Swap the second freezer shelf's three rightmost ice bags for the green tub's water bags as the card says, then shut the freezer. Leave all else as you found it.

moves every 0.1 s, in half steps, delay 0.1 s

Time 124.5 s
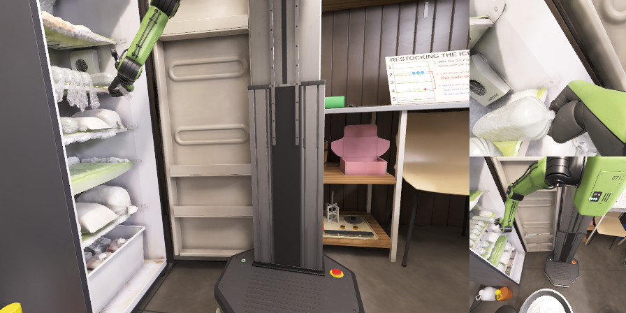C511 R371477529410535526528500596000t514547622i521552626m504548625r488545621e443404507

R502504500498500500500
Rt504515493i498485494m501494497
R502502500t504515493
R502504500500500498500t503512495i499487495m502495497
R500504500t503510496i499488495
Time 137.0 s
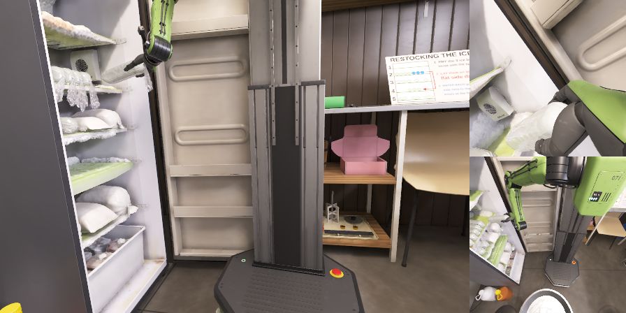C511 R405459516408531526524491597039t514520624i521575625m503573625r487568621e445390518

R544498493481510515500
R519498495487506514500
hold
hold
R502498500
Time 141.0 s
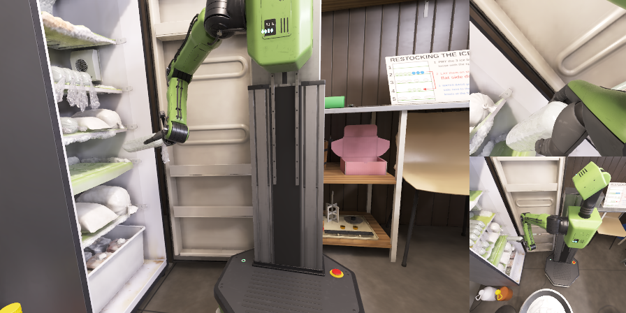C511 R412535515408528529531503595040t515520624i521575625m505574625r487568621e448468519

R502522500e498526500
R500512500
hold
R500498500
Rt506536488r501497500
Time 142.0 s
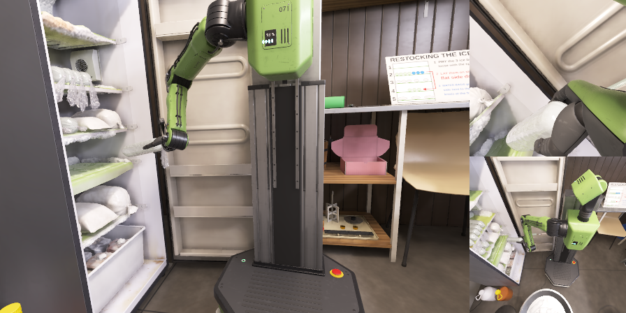C511 R405539518408527527527495596040t516520624i521575625m505574625r488567621e446471518

R423500531522492497500
R425500531518494498500
R427502529514496499500
R429504528510498500500
R427506529
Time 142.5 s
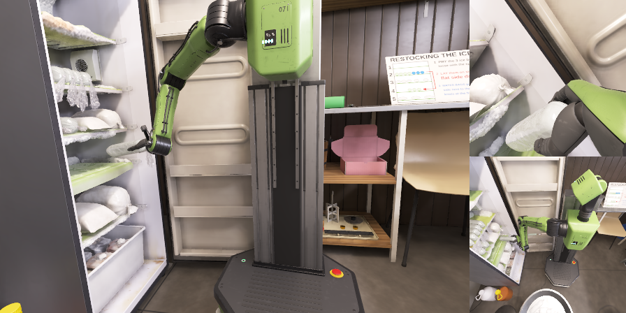C511 R385540525407526528523482596040t516520624i521575625m505574625r488567621e441471514

R427506529503500503500
R429506528
R434506525500502500500
R438506524
R446506522496502499500
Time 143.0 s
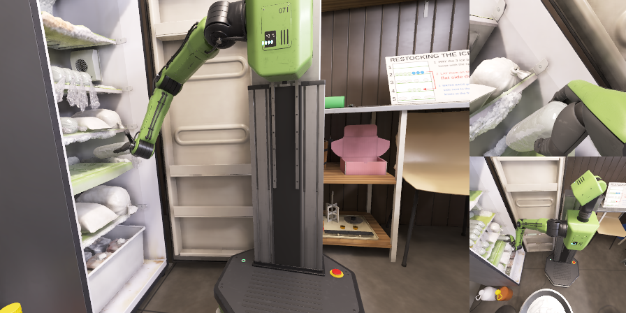C511 R367543532408526529525482595040t516520624i521575625m505574625r488567621e439475509

R451508518494502501500m500488498
R455510517492502500500
R459512516492502500500
R468516514490502500500
R477520508490502500500
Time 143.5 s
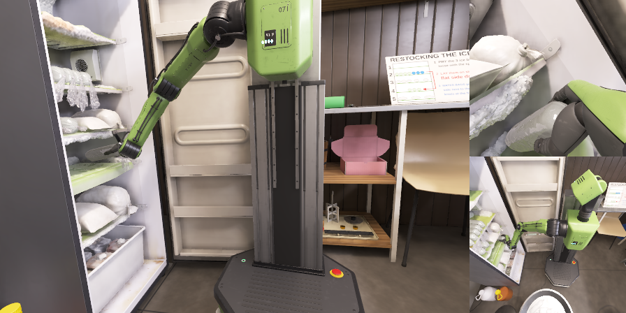C511 R356547536409530528527490596039t516520624i521575625m504573626r488567622e438481504

R487522505489502499500
R490522502489502499500
R497516503490502500500t503536487
R498514500492502500500
R500514500494502500500
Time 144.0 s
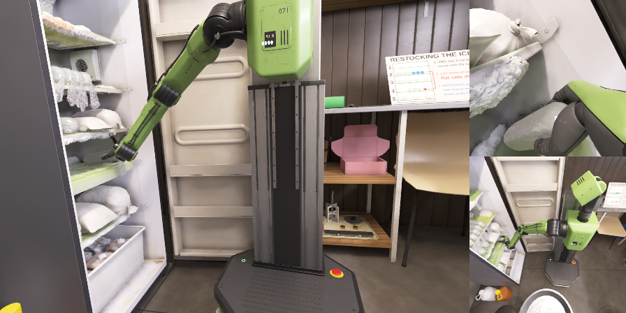C511 R354552537409532527528497596040t516520624i521575625m504574626r488568622e438486501

R498514500493502498500
R498510500
R500504500498500499500
hold
hold
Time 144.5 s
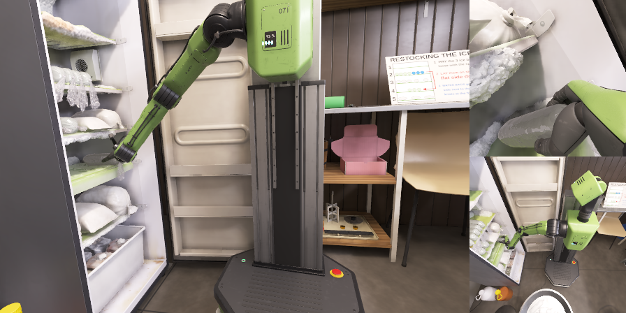C511 R354554537410534527528500596040t516520624i521575625m505574626r487568622e439488499

hold
R500498498498500499500
R500500500t502519496i499488498m500494498r500498499
Rt501500500i500499500m500499500r501500500
Rt500499500i500502500m500502500r500502500
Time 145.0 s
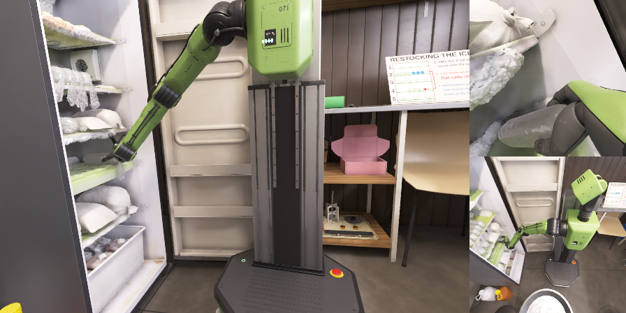C511 R354554537410535527529501596041t515519624i521575626m504574626r487568622e439487499

Rt500498500i500503500m500503500r500503500
Rt501498500i500504500m500504500r500504500
Rt501493500i500507500m500507500r501507500
Rt501485499i500513500m500513499r501516499
Rt500488500i500509500m500510499r501517499
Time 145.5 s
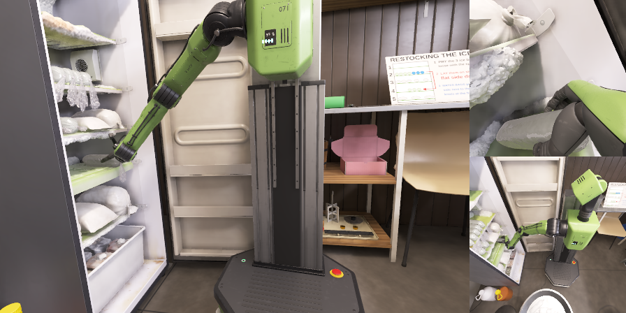C511 R354554537410535527529501596058t516510624i521584626m504583626r488578622e439487499

Rt499494500r500512499
Rr500504500
Rt500502500
hold
Rt500501500
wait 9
R498500500
hold
hold
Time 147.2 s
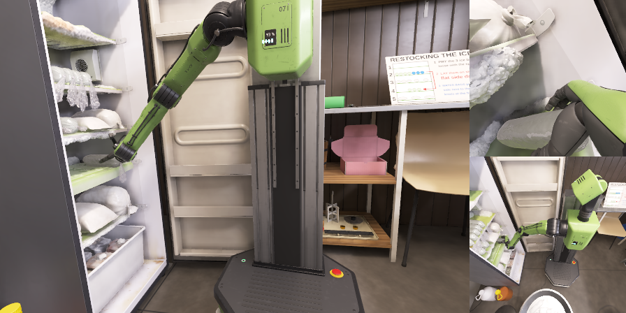C511 R354554537410535527529501596069t515505624i521589626m504589625r488590622e439488498

hold
R522500490504500501500
R547498480509498502500
R560496477511498501500
R560494477509498502500
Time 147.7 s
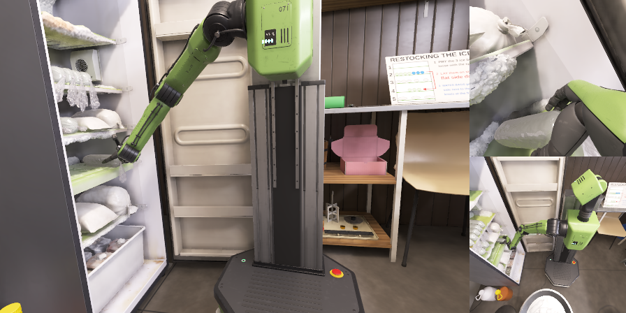C511 R363554534410534528528496596069t515505624i521589626m504589625r488590622e441485504

R569496470507498502500
R582494465
R591494461502500500500
R595492460498502499500
R595492458496504499500
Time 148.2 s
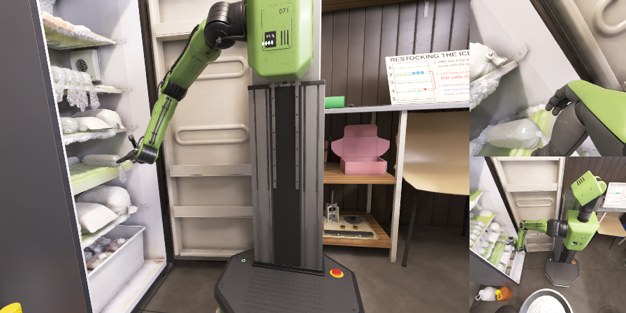C511 R382553526410532528527494596069t515505624i521589626m504589625r488590622e444480512

R593492458493504498500
R589492459493504498500
R578492466493506498500
R549494480
R516498492498502499500
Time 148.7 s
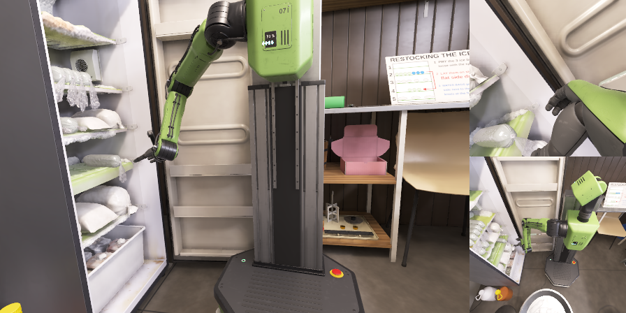C511 R403551517411535529531498595069t515505624i521589626m504589625r488590622e449479516

hold
hold
R520520489478510512500t500505500i500497500m500496500r499496500
R540542480457520525500t500513500i500489500m500488500r499489500
R553558472442528533500i500489500r500489500
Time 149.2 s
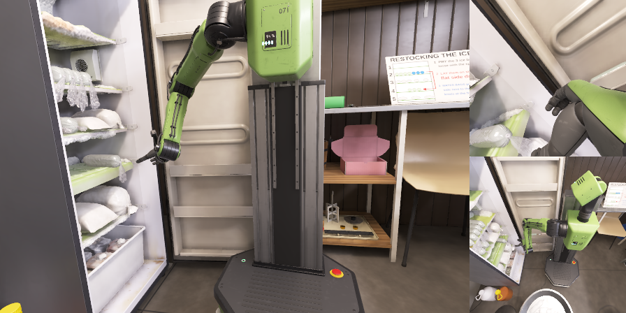C511 R407555515410532530536515592061t515509624i521585626m504585625r487586622e452482517

R556562468438532534500t500512500i500489500m500488500r500488500
R557566465438536534500t500510500i500488500m500488500r500488500
R559566463440540533500t500509500i500492500m500495500r500493500
R561566462442544533500t500502500i500494500m500495500r500494500
R561564462444546531500t500503500i500497500m500497500
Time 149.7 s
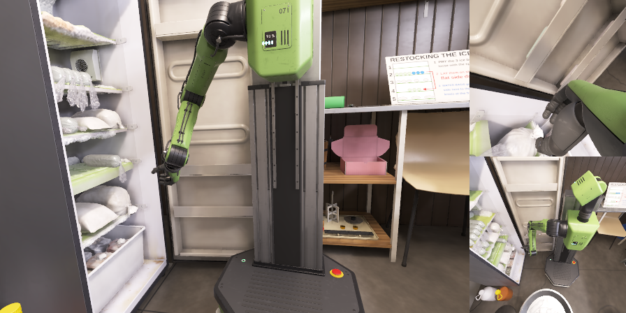C511 R423573506415524546547573549030t515524624i521569626m504570626r487570622e462492516

R563564462446550530500i499497499m500498499
R562564460450552529500t501509498i499493498m500497499
R562564460451554527500t500502500i500498500m500499500
R562564458453558526500t500506499i500497500m500498500
R564564459455560526500t499497501i500503501m500501501
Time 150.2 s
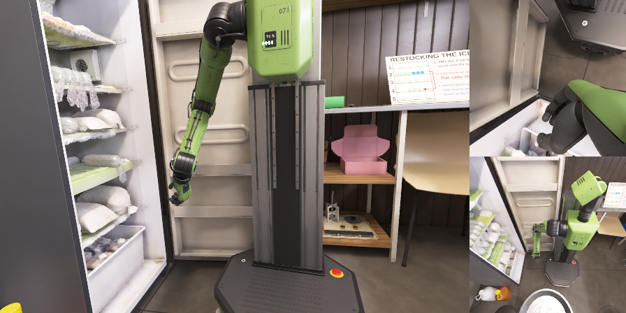C511 R438588498434530569537593495022t515529624i521565625m504567625r487568622e473501513

R564562457456562523500
R564562457460564522500
R564562457462568522500
R566562457466570519500
R564560459467570516500
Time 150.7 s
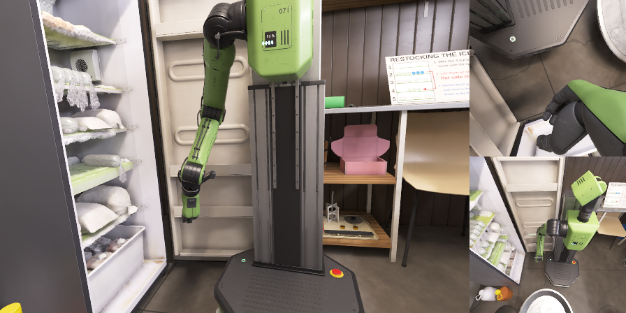C511 R455605488473547584501587451025t515527624i521567625m504567626r487568622e482509507

R564558459469570516500
R564558459473572515500
R564558459474574513500
R564558459476576512500
R565558461480576511500
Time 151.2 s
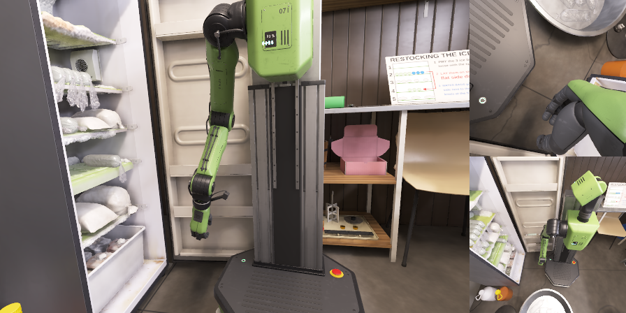C511 R476622476522567570451570449025t515527624i521567625m504567626r487568622e491515500

R565556461482576509500
R565556461484578508500
R563554464485576508500
R558548467487570505500
R549540473491560504500
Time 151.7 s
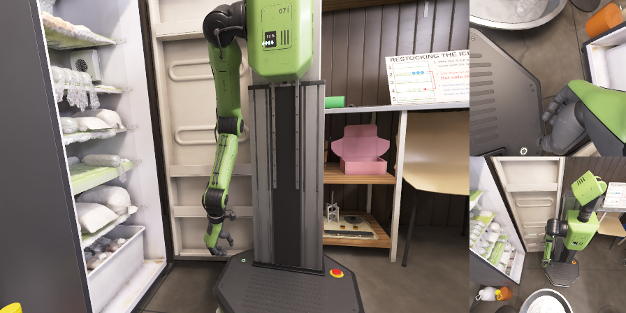C511 R493636466554577535423562483025t515527624i521567625m504567626r487568622e499520491

R529524483494538501500
hold
hold
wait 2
R500498500500500500500
R500496500e499494496
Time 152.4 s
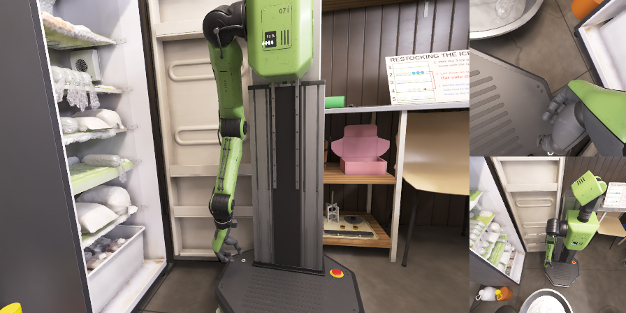C511 R495638464557578527421561491025t515527624i521567625m504567626r487568622e500521488

R500488500e499486494
R500476498e499474494
R500464500e500464498
R500452500e501456504
R500442502e503450514
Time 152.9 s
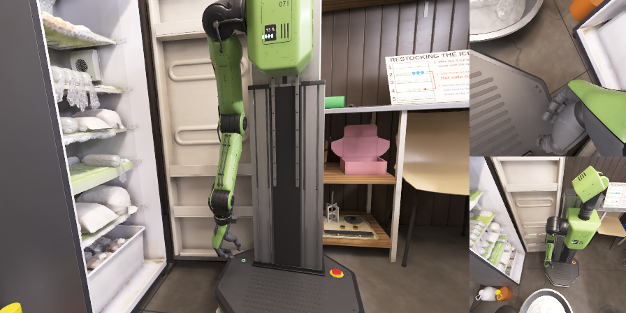C511 R495631464557578527421561491025t515527624i521567625m504567626r487568622e500514488

R500448502e502452510
R500456500e500456502
R500458498e500458498
R500456498e500458500
R500458500e500458498
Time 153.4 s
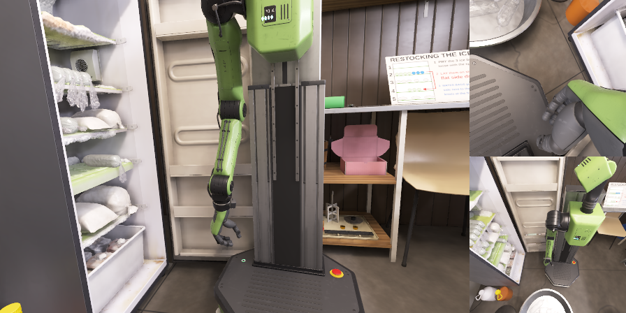C511 R495618464557578527421561491025t515527624i521567625m504567626r487568622e500502489

R500460502e500458498
R500460500e500458498
R500456498e500458502
R502456500e500458500
R500456500e500456500
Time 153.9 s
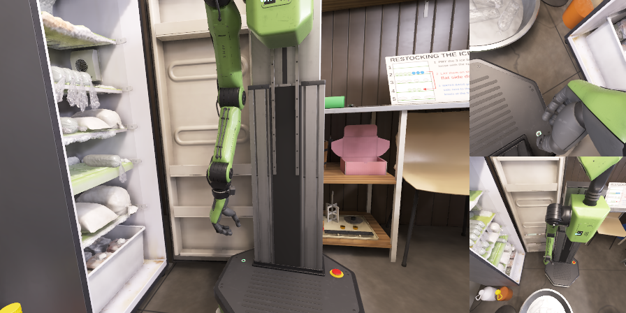C511 R495608464557578527421561491025t515527624i521567625m504567626r487568622e500491489

R500458500e500458498
R500460500e500458498
R500466500e498460492
R502476500e497470486
hold
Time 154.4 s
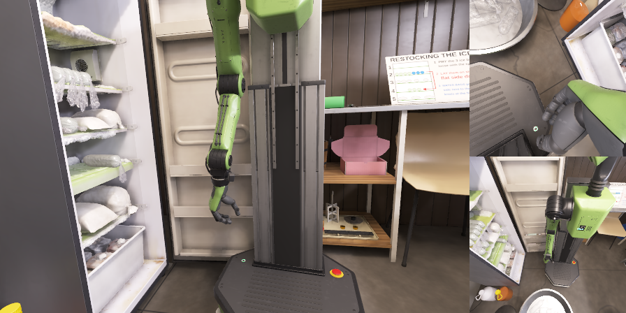C511 R495598464557578527421561491025t515527624i521567625m504567626r487568622e500481488

hold
hold
hold
hold
B500500498
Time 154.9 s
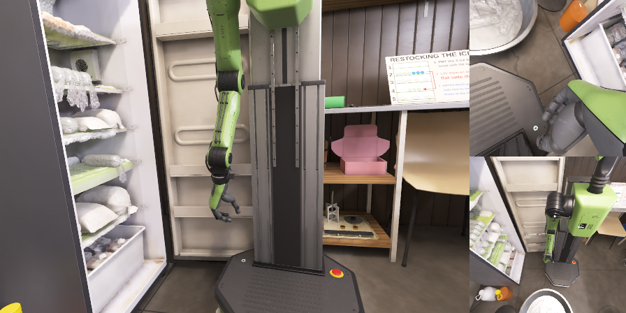C511 R496598464557577527421561491025t515527624i521567625m504567626r487568622e500480487

B500500493
B500500486
B500500478
B500500470
B500500462
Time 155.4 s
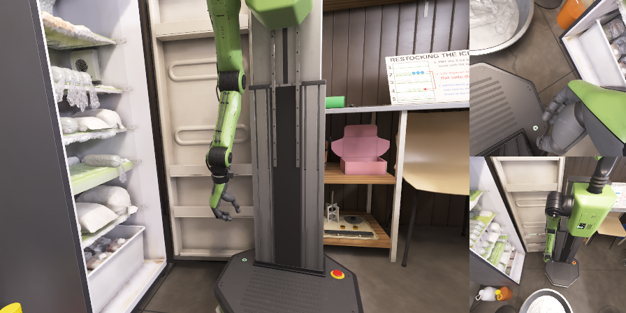C511 R496598467559577524421561495025t515527624i521567625m504567626r487568622e502480490

B500500455
B499500448
B499500442
B500500437
B500500432
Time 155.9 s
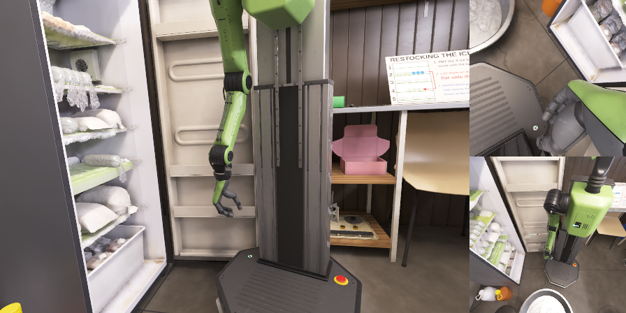C511 R499598476562577511422561512025t515527624i521567625m504567626r487568622e508480497

B500500427
B499500423
R501500502 B500500419
B499500417
B500500414
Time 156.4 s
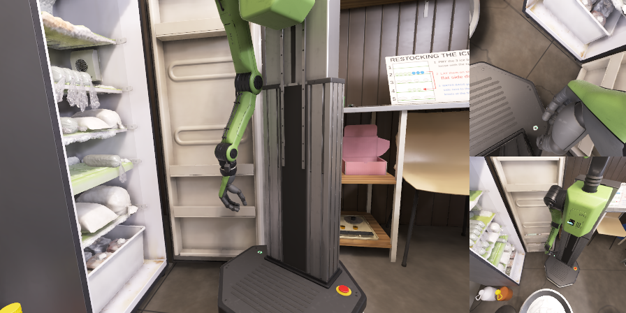C511 R504598487563577495428561532025t515527624i521567625m504567626r487568622e520480505

B499500413
B500500412
B499500412
B500500412
B500500413
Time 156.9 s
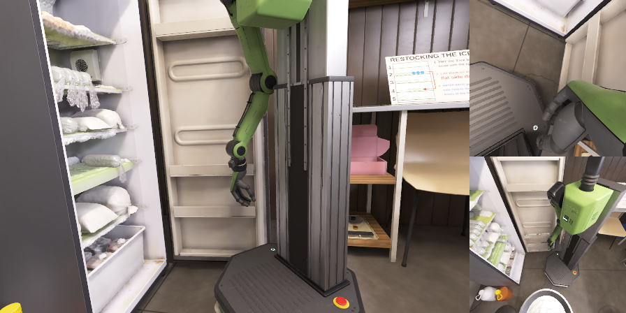C511 R516598498557577473443561555025t515527624i521567625m504567626r487568622e535480510

B500500415
B499500419
B499500422
B499500427
B500500431
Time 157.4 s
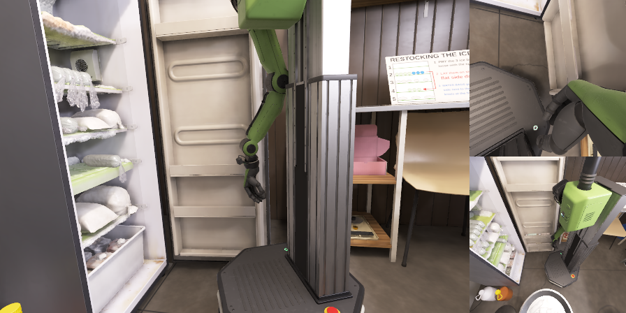C511 R528598504548578458460561568025t515527624i521567625m504567626r487568622e550480510

B500500437
B500500442
B500500448
B500500454
B499500462
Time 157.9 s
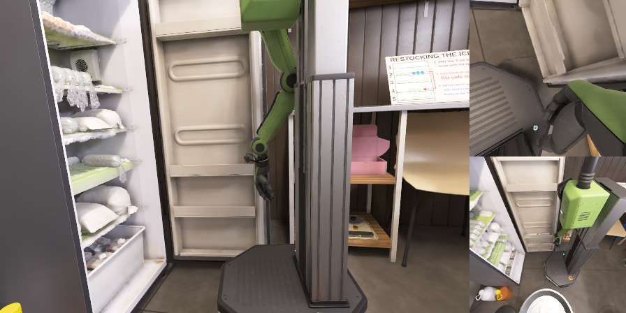C511 R537598506539577450474561575025t515527624i521567625m504567626r487568622e560480507

B499500469
B500500477
R498498500 B500500485
B500500493
B499500495
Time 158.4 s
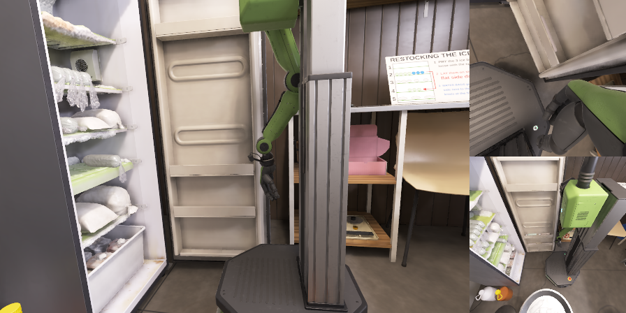C511 R540598506535578448479561576025t515527624i521567625m504567626r487568622e564480505

B496500489
B492500478
B488500467
R502500500 B485501456
B481501447
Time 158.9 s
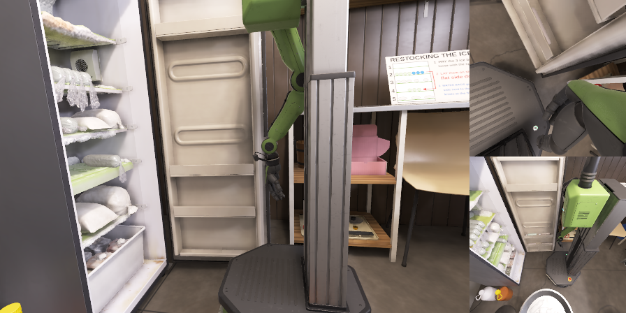C511 R550598505530577444487561578025t515527624i521567625m504567626r487568622e572480503

R502500500 B478501439
B476501433
B474502426
B472502421
R500500500 B470502418
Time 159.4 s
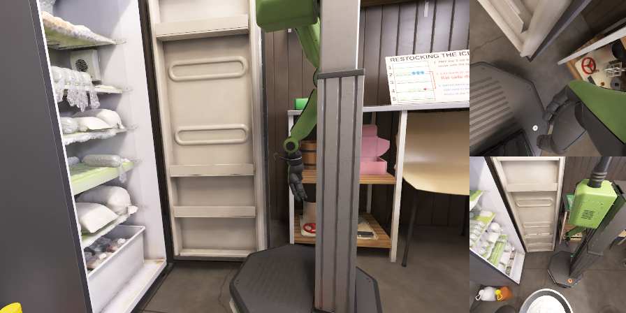C511 R575598498515577438508561579025t515527624i521567625m504567626r487568622e594480490

B470502417
B470502416
B471502416
B471502420
B472502423
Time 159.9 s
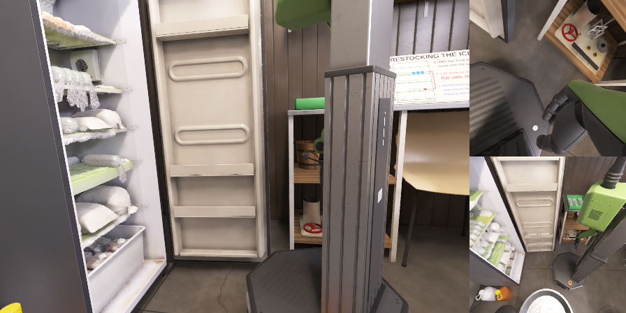C511 R597598484498578437528561574025t515527624i521567625m504567626r487568622e615480470

B474502428
B477502435
B480502444
B483501453
B486501463
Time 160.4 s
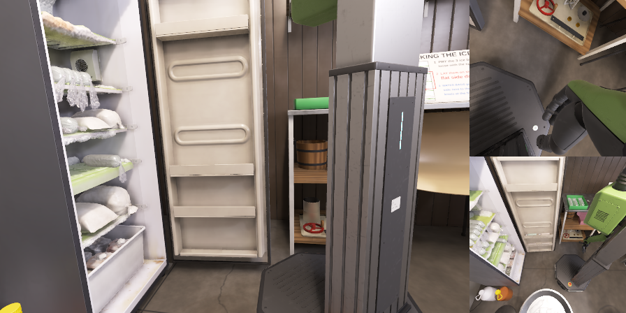C511 R612598469483578439544561566025t515527624i521567625m504567626r487568622e627480450

B490501473
B494501483
R499500502
hold
hold
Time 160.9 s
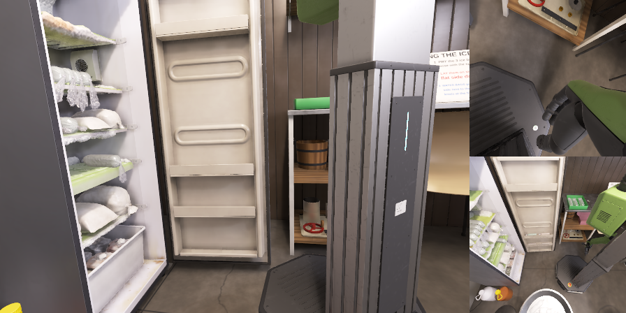C511 R615598464480578440548561563025t515527624i521567625m504567626r487568622e629480445

hold
B500500500
E510499
E535497
E568493
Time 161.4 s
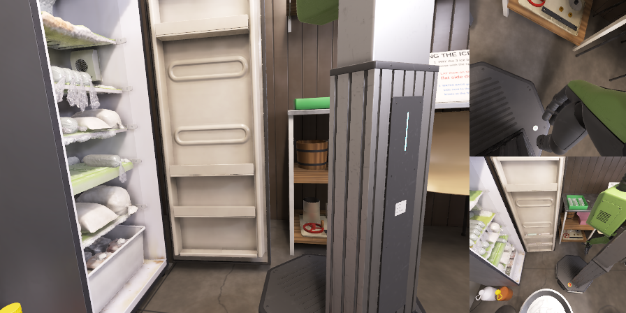C511 R615598464480578440548561563025t515527624i521567625m504567626r487568622e629480445

E597490
E610488
E602488
E574491
hold
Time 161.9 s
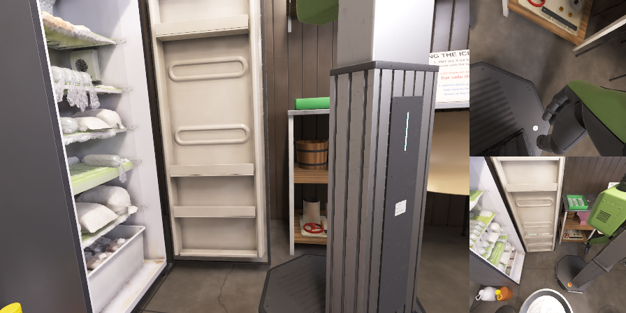C511 R615598464480578440548561563025t515527624i521567625m504567626r487568622e629480445

hold
hold
hold
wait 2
R502496504
R511476526500500496500
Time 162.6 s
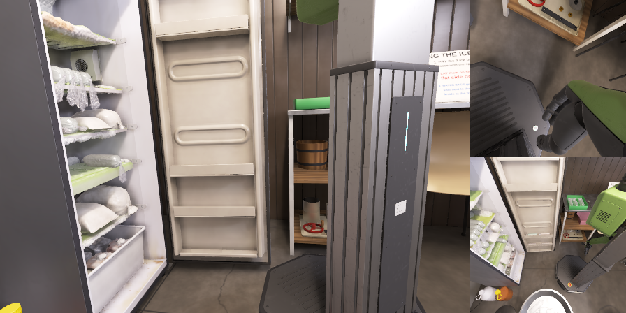C511 R615598464480578440548561563025t515527624i521567625m504567626r487568622e629480445

R524452551500498491500
R532436569501498487500
R533428571500498485500
R533424575502498484500
R534424573503498486500
